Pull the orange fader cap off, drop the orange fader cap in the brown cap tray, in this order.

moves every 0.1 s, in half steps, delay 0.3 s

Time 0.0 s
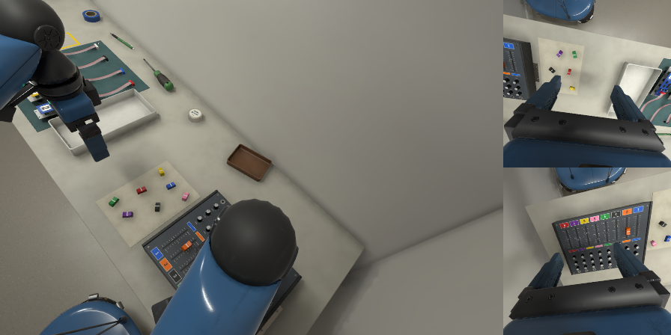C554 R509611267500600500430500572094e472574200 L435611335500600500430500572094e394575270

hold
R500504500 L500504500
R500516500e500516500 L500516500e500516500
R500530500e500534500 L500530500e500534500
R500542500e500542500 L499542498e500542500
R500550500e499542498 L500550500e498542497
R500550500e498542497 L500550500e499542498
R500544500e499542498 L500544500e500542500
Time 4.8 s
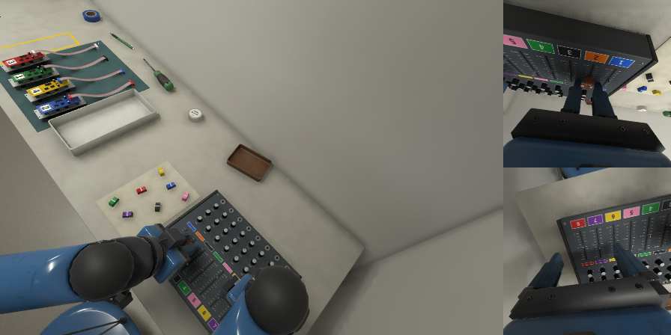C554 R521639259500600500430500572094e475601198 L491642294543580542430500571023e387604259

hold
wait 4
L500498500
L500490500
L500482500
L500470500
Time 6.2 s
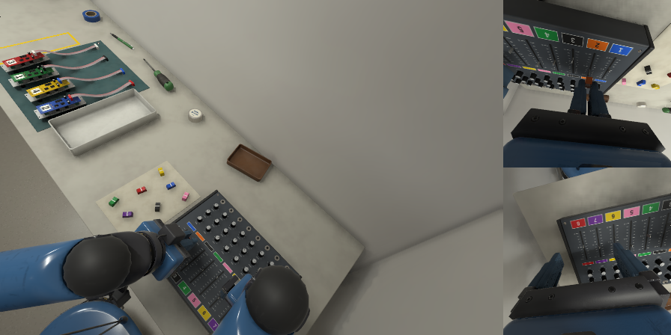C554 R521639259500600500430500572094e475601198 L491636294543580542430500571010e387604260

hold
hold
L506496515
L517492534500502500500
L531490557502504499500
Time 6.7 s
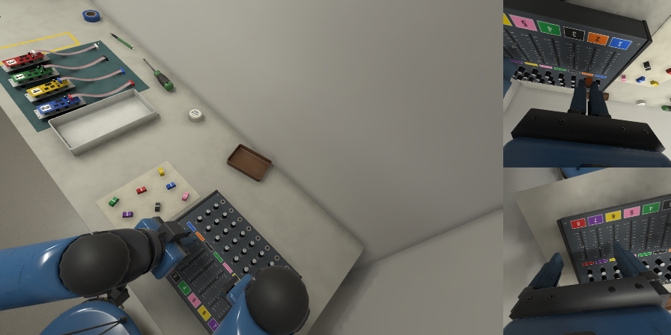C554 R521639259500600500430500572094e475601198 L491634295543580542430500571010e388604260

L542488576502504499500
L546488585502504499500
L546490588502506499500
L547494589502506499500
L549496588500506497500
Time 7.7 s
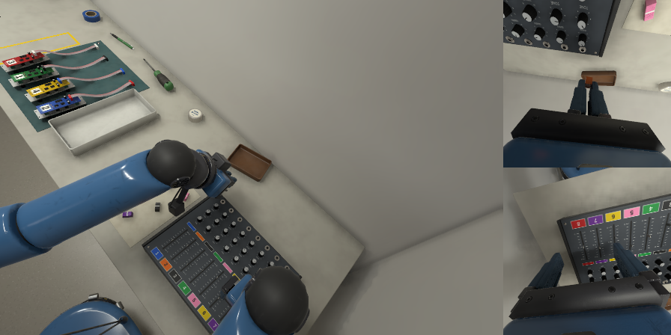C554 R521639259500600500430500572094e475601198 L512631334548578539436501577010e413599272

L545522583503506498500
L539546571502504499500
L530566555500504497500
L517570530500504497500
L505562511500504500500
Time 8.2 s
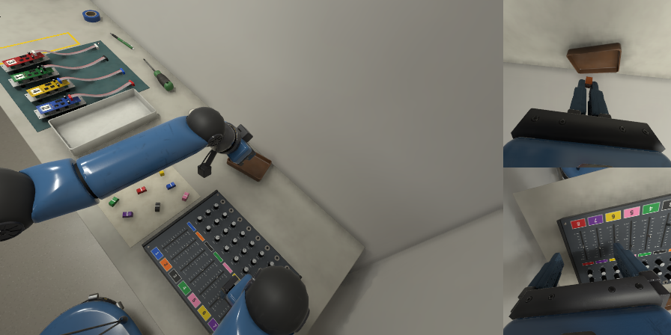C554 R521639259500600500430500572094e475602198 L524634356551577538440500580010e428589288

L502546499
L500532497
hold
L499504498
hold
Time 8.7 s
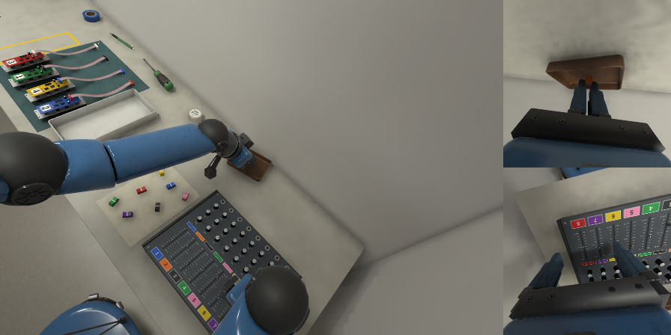C554 R521639259500600500430500572094e475601198 L528651364553577537443500582010e437580297

hold
L502498499502500499521
hold
L500500500500500500500
hold
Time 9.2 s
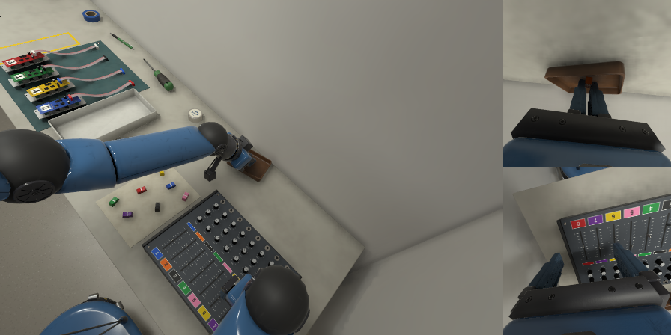C554 R521639259500600500430500572094e475601198 L528652364552577537443500582010e437579297

hold
hold
L499496498
L499484498
L499470498
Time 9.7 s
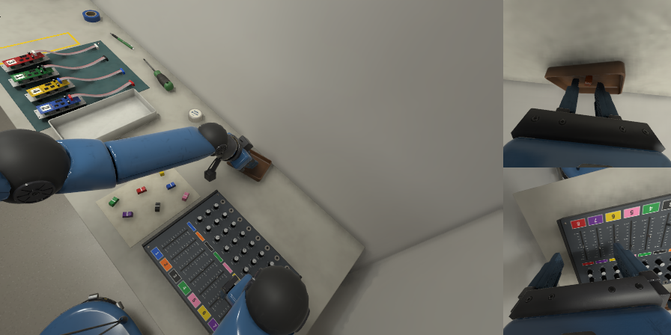C554 R521639259500600500430500572094e475601198 L528652364553576537443500582031e438579297

L498452497
L494440492
L489440485
L485450479
L486466481
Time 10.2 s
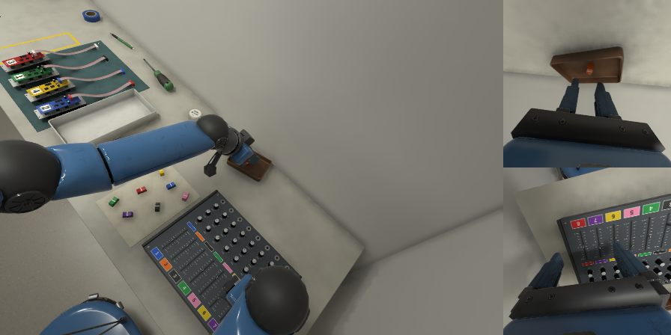C554 R521639259500600500430500572094e475601198 L528646364553577537443500582031e435582295

L489478485
L495488494
L499498498
hold
hold
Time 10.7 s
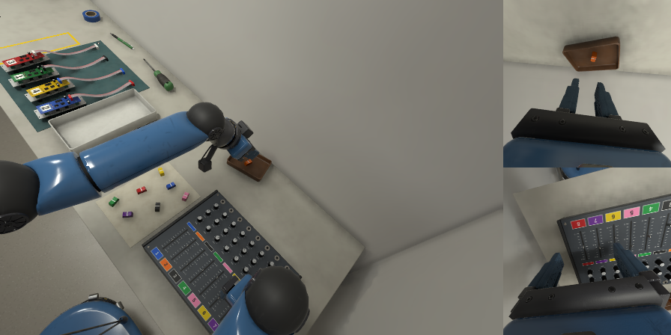C554 R521639259500600500430500572094e475601198 L524634359553577537443500582031e429588290

hold
hold
hold
hold
hold
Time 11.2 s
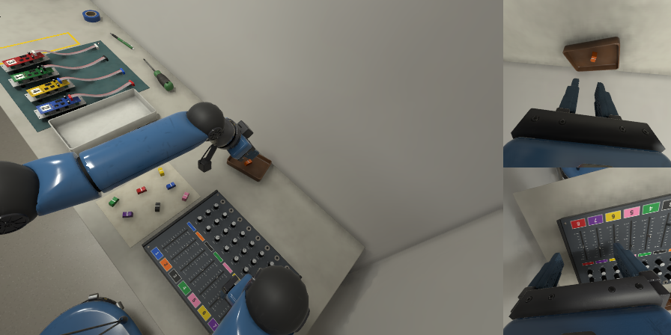C554 R521639259500600500430500572094e475601198 L525634359553577537443500582031e429588290

hold
hold
hold
hold
hold
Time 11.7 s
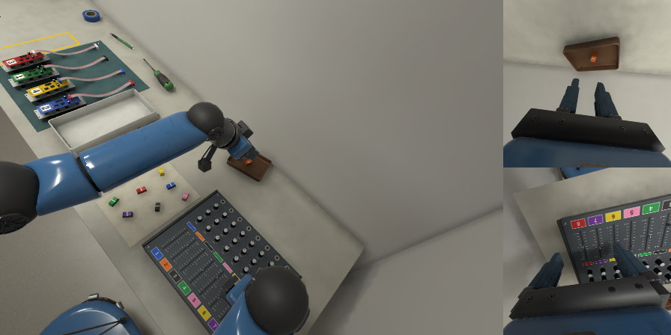C554 R521639259500600500430500572094e475601198 L525634359553577537443500582031e429588290

done
